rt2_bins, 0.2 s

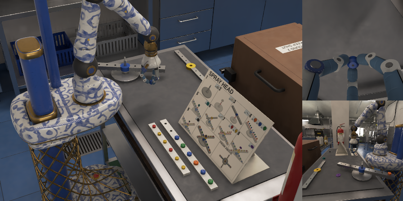R 367 -42 132, 1 -1 -100, -23 97 -1, 16, tips 0 -15 147, 14 8 146, -14 8 146. Base. Camera -296 -1446 1206, 34 72 -61, 90 -43 0

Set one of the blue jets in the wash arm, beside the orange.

0 125 163 135 128 127 137 253 128 128 128 128 128 128 128 128 128 128 128 128
